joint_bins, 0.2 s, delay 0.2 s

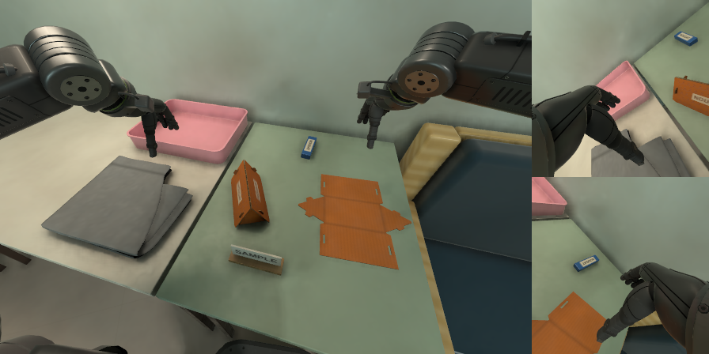R joints 120 44 -108 104 79 -69 63, 567 -163 197, 0 0 -100, 100 0 0, 81, tips 13 -10 103, 18 89 104, 3 90 105, -11 90 102, -24 88 86. L joints 114 73 -94 122 78 -78 50, 479 283 198, 0 0 -100, -100 0 0, 81, tips 13 10 103, 18 -89 104, 3 -90 105, -11 -90 102, -24 -88 86. Torso joints 580. Base. Camera 133 11 470, 68 9 -72, 13 -99 0

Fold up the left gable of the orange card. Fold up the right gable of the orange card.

129 127 127 126 130 128 127 255 128 128 128 128 128 128 128 128 128 128 128 128 128 128 128 139 125 121 125 133 127 127 255 128 128 128 128 128 128 128 128 128 128 128 128 128 128 128 119 128 128 128
